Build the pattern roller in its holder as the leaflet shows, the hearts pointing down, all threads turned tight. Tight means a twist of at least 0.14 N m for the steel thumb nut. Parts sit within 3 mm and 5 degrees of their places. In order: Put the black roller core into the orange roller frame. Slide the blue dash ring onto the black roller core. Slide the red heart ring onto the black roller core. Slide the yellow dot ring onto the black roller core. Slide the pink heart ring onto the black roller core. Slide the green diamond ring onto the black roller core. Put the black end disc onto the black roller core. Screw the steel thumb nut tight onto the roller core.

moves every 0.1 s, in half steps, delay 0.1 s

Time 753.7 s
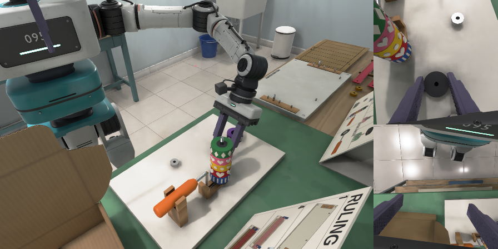C539 R409546367500600500585500553128e340494342 L520628373470592475438500578047e515553460

L499408496e499464498
L498402489
L494404477
L492408464
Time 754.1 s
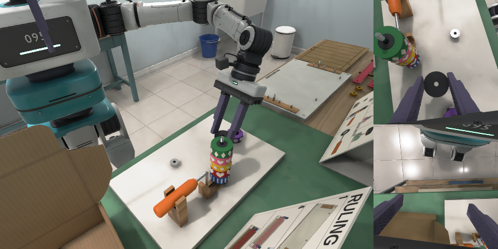C539 R409546367500600500585500553128e340494342 L520608372470592475438501578047e515546458

L490412451
L491418441
L488438430
L486466423
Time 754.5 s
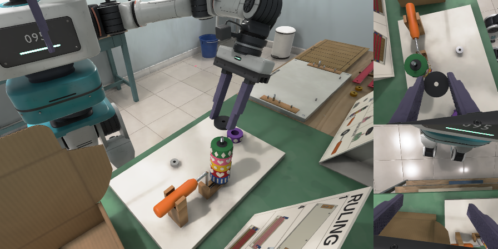C539 R409546367500600500585500553128e340494342 L518590361469592476438500578047e513540444

L488492433e482484435
L493510461
L499514484
L499514496
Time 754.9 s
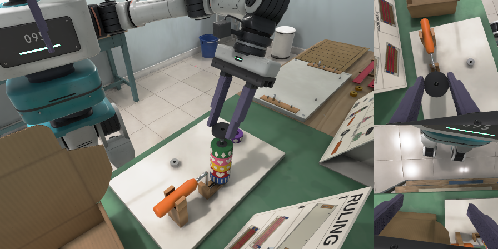C539 R409546367500600500585500553128e340493342 L515588349470592476438500578047e510538435

hold
hold
hold
L503500501
